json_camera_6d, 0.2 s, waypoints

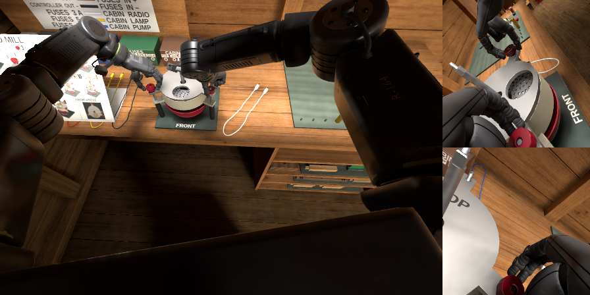R -35 -194 645, 0 50 87, 39 -80 46, 33, tips 13 16 105, 20 61 105, 5 62 105, -8 34 55, -18 33 49. L -239 -205 650, 0 50 87, -97 20 -12, 32, tips 13 -17 104, 20 -62 105, 5 -61 105, -8 -34 56, -18 -33 50. Base. Camera 1446, 0 -50 -87
{"right": {"position": [-0.035, -0.194, 0.645], "rotation": [-0.921, -0.339, 0.192, 0.390, -0.798, 0.460], "gripper": 0.033, "thumb": [0.013, 0.016, 0.105], "index": [0.020, 0.061, 0.105], "middle": [0.005, 0.062, 0.105], "ring": [-0.008, 0.034, 0.055], "little": [-0.018, 0.033, 0.049]}, "left": {"position": [-0.239, -0.205, 0.650], "rotation": [0.238, 0.841, -0.485, -0.971, 0.204, -0.122], "gripper": 0.032, "thumb": [0.013, -0.017, 0.104], "index": [0.020, -0.062, 0.105], "middle": [0.005, -0.061, 0.105], "ring": [-0.008, -0.034, 0.056], "little": [-0.018, -0.033, 0.050]}, "base": [0.000, 0.000, 0.000]}

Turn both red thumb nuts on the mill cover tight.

{"right": {"position": [-0.035, -0.194, 0.645], "rotation": [-0.921, -0.339, 0.192, 0.390, -0.797, 0.461], "gripper": 0.032, "thumb": [0.013, 0.016, 0.105], "index": [0.020, 0.061, 0.105], "middle": [0.006, 0.062, 0.106], "ring": [-0.008, 0.034, 0.054], "little": [-0.018, 0.033, 0.050]}, "left": {"position": [-0.239, -0.205, 0.650], "rotation": [0.238, 0.841, -0.486, -0.971, 0.204, -0.121], "gripper": 0.032, "thumb": [0.013, -0.017, 0.104], "index": [0.020, -0.062, 0.105], "middle": [0.005, -0.061, 0.105], "ring": [-0.008, -0.034, 0.056], "little": [-0.018, -0.033, 0.050]}, "base": [0.000, 0.000, 0.000]}
